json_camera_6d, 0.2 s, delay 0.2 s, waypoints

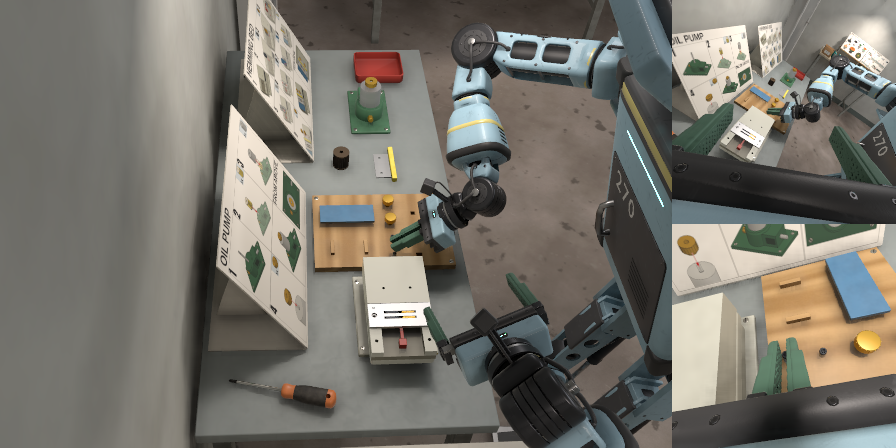R 128 39 1506, -78 44 44, -5 -75 66, 8. L 183 103 969, -21 -49 85, 92 -38 1, 110. Base. Camera 1193, 3 -66 -75
{"right": {"position": [0.128, 0.039, 1.506], "rotation": [-0.618, -0.495, -0.610, -0.052, -0.749, 0.660], "gripper": 0.008}, "left": {"position": [0.183, 0.103, 0.969], "rotation": [-0.321, -0.786, -0.528, 0.924, -0.382, 0.008], "gripper": 0.110}, "base": [0.000, 0.000, 0.000]}

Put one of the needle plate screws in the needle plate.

{"right": {"position": [0.129, 0.033, 1.499], "rotation": [-0.619, -0.500, -0.606, -0.053, -0.744, 0.667], "gripper": 0.000}, "left": {"position": [0.183, 0.103, 0.969], "rotation": [-0.320, -0.788, -0.525, 0.926, -0.379, 0.004], "gripper": 0.110}, "base": [0.000, 0.000, 0.000]}
